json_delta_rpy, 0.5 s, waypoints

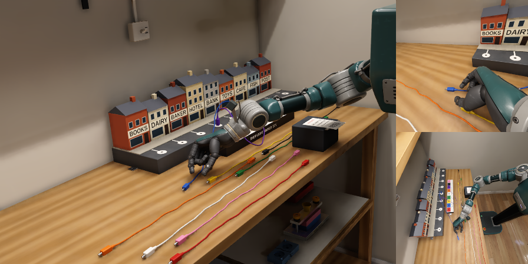R 560 168 39, -11 71 -70, 99 15 0, 12, tips 15 28 125, 15 66 125, 7 43 74, -10 40 66, -22 39 60. Base. Camera -221 1047 550, 62 -71 -32, -77 -64 -8

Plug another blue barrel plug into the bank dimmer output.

{"arm": {"position": {"x": 11.2, "y": 32.0, "z": -15.0}, "rotation": {"roll": -0.1, "pitch": 0.4, "yaw": 11.0}, "thumb": {"thumb_x": 0.2, "thumb_y": 0.1, "thumb_z": 0.0}, "index": {"index_x": -0.4, "index_y": -0.3, "index_z": 0.1}, "middle": {"middle_x": 0.0, "middle_y": -0.1, "middle_z": 0.0}, "ring": {"ring_x": 0.0, "ring_y": 0.0, "ring_z": 0.1}, "little": {"little_x": 0.2, "little_y": 0.0, "little_z": 0.1}}, "base": {"forward": 0.0, "left": 0.1, "turn_left": 0.0}}
